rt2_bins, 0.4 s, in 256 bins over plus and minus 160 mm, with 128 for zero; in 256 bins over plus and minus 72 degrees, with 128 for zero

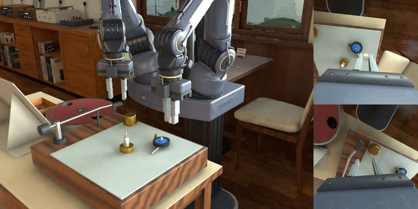R 414 34 195, 0 0 -100, -50 87 0, 38. L 437 298 192, 0 0 -100, -1 100 0, 17. Base. Camera 1108 873 593, -68 -64 -37, -68 74 -3

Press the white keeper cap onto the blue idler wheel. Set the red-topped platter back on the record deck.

0 122 56 128 129 129 117 167 129 100 95 128 128 128 255 128 128 128
